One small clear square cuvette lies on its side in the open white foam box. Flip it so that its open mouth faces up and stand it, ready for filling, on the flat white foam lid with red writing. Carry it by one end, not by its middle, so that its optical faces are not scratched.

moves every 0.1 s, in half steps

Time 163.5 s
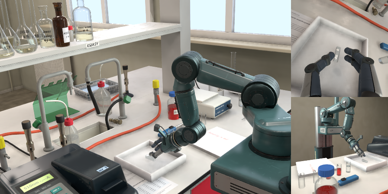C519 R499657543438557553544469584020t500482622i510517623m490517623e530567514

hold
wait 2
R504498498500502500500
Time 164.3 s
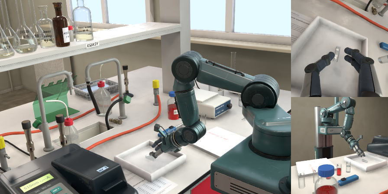C519 R499657543438557554545469584020t500482622i510517623m490517623e530567514

R497522497500498500500
R497528499
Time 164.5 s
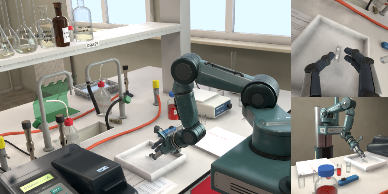C519 R498658543438557554544469584020t500482622i510517623m490517623e529569514

R499526498
R500520500
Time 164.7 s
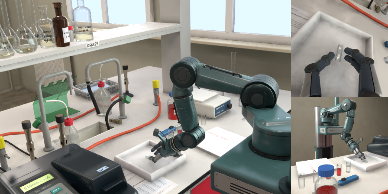C519 R498662543438557553544469584020t500482622i510517623m490517623e528572515

R502514499
hold
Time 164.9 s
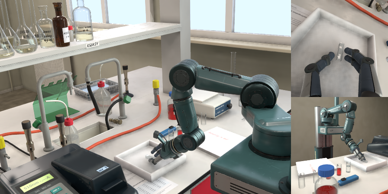C519 R498664543438557553544469584020t500482622i510517623m490517623e528574515

hold
Rt500505500i500496500m500496500
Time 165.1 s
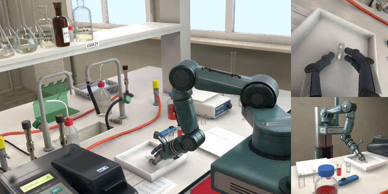C519 R498664543438557553544469584020t500482622i510517623m490517623e528574515

Ri500495500m500495500
Rt500505500i500495500m500495500
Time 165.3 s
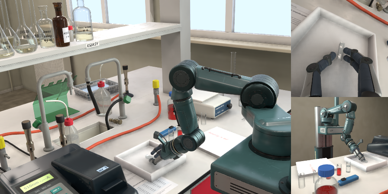C519 R498664542438558553544469584013t500486622i510514623m490514623e528574515

Rt500504500i500495500m500495500
Rt500504499i500497499m500497499
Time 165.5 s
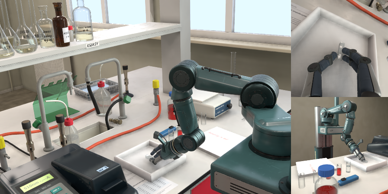C519 R498664543438558553544469584009t500488622i510511623m490512623e528574515

Rt500502500i500497500m500497500
Rt500503499i500498499m500497499
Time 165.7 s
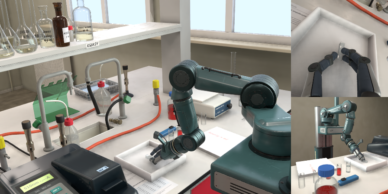C519 R498664543438558553544469584008t500489622i510510623m490511623e528574515

Rt500506497i500496498m500495498
R502498499t500507497i500496498m500494497
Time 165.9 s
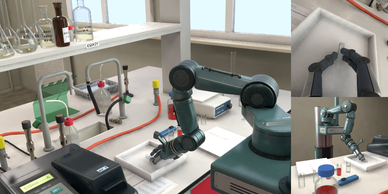C519 R498664543438557553544469584005t500490622i510508622m490511623e528574515

R502492499
R502486499t500506498i500497500m500492498
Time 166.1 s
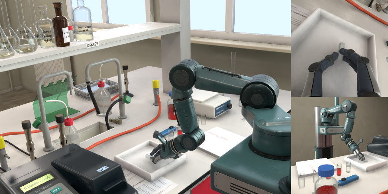C519 R498663543438557553544469584004t500491621i510506621m490512623e528574515

R502478499i500498500m500492497
R502474499
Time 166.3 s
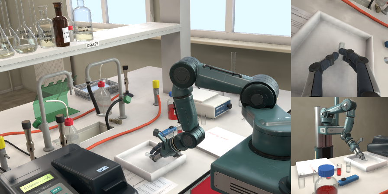C519 R498661542438558553544469584003t500491621i510505621m490512623e529572514

R502472499m500492497
R502474499t500504499m500493498
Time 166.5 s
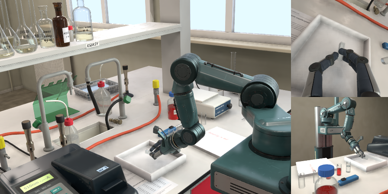C519 R498658542438558553544469584003t500491621i510505621m490511623e529569514

R502482499t500503499i500501500m500494498
hold
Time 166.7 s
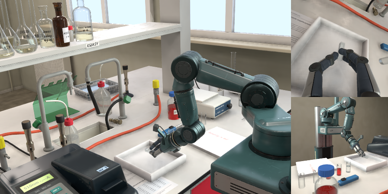C519 R498657542438557553544469584003t500491622i510505621m490512624e530567514

Rt500502499i500502501
Rm500495498
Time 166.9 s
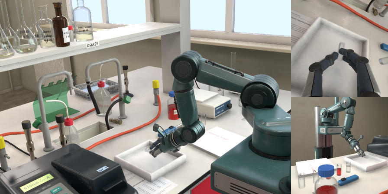C519 R498657542438558553544469584004t500490622i510506622m490512623e530567514

R504498500t500501500i500502501
R517488508498496490500
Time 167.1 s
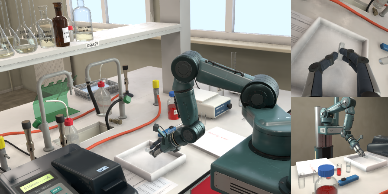C519 R498657542438558553544469584005t500490622i510506622m490511623e530567514

R532478517494490476500t500502499
R550472528493482464500
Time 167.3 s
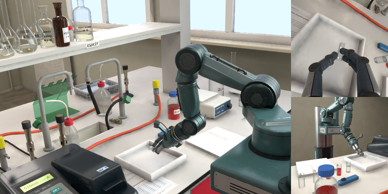C519 R501655544441563550538468586005t500489622i510507622m490511623e534561516

R567470536488478455500m500496499
R583472544487476447500t500503499m500495499
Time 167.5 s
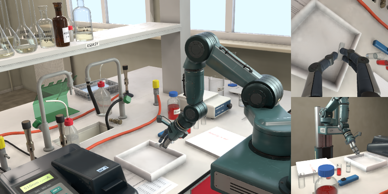C519 R510651549451577541522466591005t500490622i510507622m490511623e542553519

R591476547487474442500t500504498i500499499m500494498
R574482539490478452500
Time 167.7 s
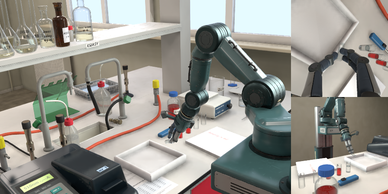C519 R519649554464587533507467594005t500490622i510507622m490511623e551546521

R553488526491484465500i500499500
R542494521492488473500t500504499
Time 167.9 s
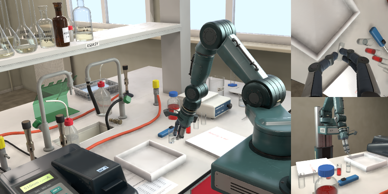C519 R524648556473592529498469595004t500490622i510506622m490511623e555544522

R539496520495490474500t500506498i500499499m500493497
R539494520496490476500i500499499
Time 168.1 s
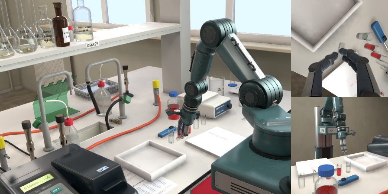C519 R529648559480594526491472596004t500490622i510506621m490511623e555543523

R539496520492488473500t500505499m500494498
R548496524492486468500t500504499i500500501
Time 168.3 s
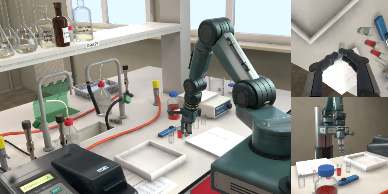C519 R533648561489597522484476596003t500491622i510505621m490511623e554542524

R554496528493486466500t500503499i500501501m500494498
R557496529493486466500t500502499m500495498
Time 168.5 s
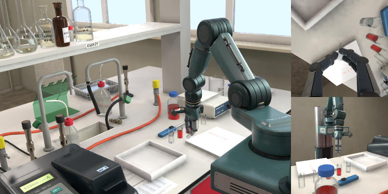C519 R539648564500598519476481595004t500490622i510506622m490511623e553542525

R571500536491480456500t500501499i500502500
R588504546488474444500i500502501m500496499
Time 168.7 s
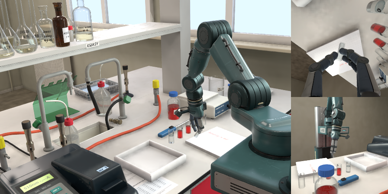C519 R545648566511598517469487594005t500490622i510506622m490511623e553544527

R589512548486474440500i500502501
R579518544488476444500t500503499i500501500m500495498
